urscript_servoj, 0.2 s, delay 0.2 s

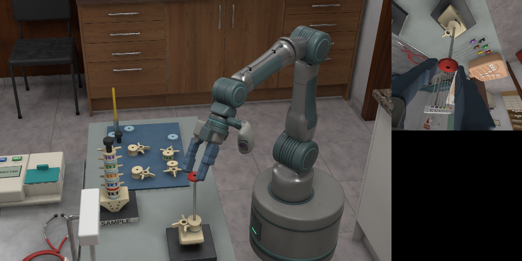R joints -37 -6 107 7 45 -2, 428 327 1134, 40 42 -82, -60 79 11, 40. Torso joints 34. Base. Camera 614 1538 2044, -12 -84 -53, -99 14 0
servoj([-0.6444, -0.1054, 1.8613, 0.1305, 0.7803, -0.0328])
rq_move(142)
set_torso([0.034])
set_base([0.000, 0.000, 0.0000])

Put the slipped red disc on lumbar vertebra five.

servoj([-0.6429, -0.0954, 1.9298, 0.1437, 0.7027, -0.0510])
rq_move(163)
